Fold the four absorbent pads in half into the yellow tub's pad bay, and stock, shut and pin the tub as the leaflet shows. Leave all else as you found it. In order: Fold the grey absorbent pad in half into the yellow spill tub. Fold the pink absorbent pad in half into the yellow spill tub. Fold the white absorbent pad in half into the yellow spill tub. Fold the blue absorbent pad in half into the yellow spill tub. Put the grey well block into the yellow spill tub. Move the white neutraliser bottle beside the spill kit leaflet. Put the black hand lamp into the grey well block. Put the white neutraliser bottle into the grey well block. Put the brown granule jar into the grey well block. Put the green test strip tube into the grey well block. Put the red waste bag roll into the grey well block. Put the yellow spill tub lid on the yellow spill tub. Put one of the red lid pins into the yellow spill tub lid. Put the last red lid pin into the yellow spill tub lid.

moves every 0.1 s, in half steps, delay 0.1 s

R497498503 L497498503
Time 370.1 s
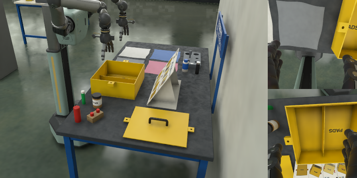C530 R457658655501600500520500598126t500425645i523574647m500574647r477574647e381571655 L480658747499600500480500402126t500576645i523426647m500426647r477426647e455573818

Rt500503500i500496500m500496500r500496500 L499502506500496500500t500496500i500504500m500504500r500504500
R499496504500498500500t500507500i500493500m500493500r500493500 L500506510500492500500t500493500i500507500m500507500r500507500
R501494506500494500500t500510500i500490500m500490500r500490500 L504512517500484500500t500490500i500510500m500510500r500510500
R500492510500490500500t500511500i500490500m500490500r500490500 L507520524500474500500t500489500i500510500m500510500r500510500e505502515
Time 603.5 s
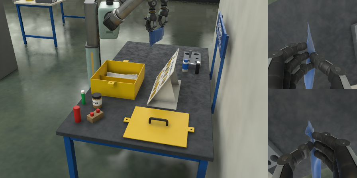C530 R541662810499600500422500562000t500494645i523508645m500510648r477509645e519573740 L570662847500600499578499438000t500503645i523481646m500486649r477501645e513575897

R498500500 L497498497
hold
hold
hold
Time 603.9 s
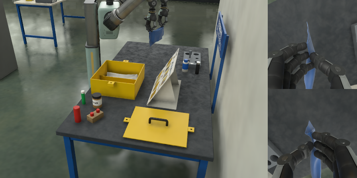C530 R541662810499600500422500562000t500494645i523508645m500510648r477509645e519573740 L569661847500600499579499438000t500503645i523481646m500486649r477501645e513575897

hold
B500500499
B500499494
B499497486
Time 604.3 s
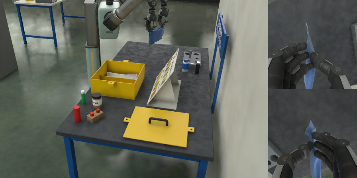C530 R540662810499600500422500562000t500494645i523508645m500510648r477509645e519573740 L569661847500600499578499438000t500503645i523481646m500486649r477501645e513575897

B499495477
B499494468
B499492460
B498490453
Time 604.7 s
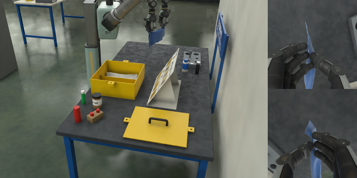C530 R540662802499600499426500567000t500494645i523508645m500510648r477509645e513573733 L571661837500600499574499433000t500503645i523481646m500486649r477501645e518575890

L498498500 B497489446
B497488439
B497487433
B497486429
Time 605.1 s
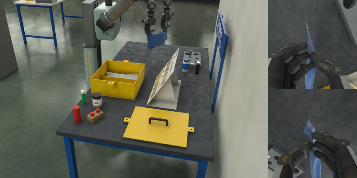C530 R536662781499600500438500578000t500494645i523508645m500510648r477509645e498573717 L572661810500600499562499422000t500503645i523481646m500486649r477501645e528575872

B497486425
B496485420
B496484420
B496484419
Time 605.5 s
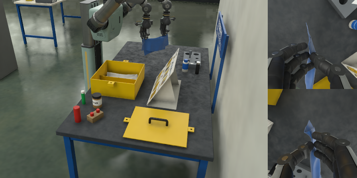C530 R524662753499600500457500590000t500494645i523508645m500511648r477509645e473573699 L566662773500600499543499410000t500503645i523481646m500486649r477501645e537575843

B496484418
B496484420
B496484421
B496485423
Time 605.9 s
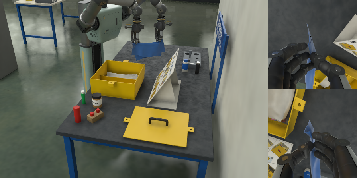C530 R505662726499600500481500598000t500494645i523508645m500511648r477509645e442573686 L550661735500600499520499402000t500503645i523481646m500486649r477501645e539575811

B497486428
B497487432
B497488437
Li500501500 B498489446
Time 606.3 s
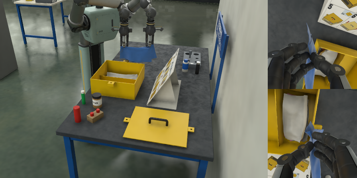C530 R482662707499600500503500600000t500494645i523508645m500511648r477509645e412573682 L529661706500600499498499400000t500503645i523481646m500486649r477501645e535575781

B498490451
B498492459
B499494467
Lr500501500 B499495475
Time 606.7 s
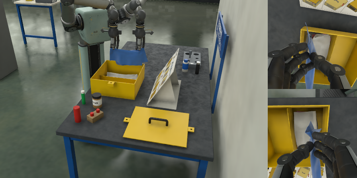C530 R464662697499600501518499598000t500494645i523508645m500511648r477509645e392573683 L510661689500600500483499401000t500503645i523481645m500486649r477501645e528575763

B499497484
hold
hold
hold
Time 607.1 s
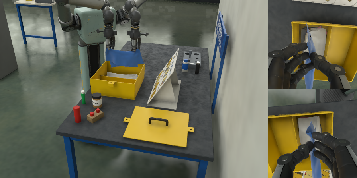C530 R458662694500600501523499597000t500494645i523508645m500511648r477509645e385573684 L503661684500600499478499403000t500502645i523482645m500486649r477502645e525575757

hold
hold
hold
hold
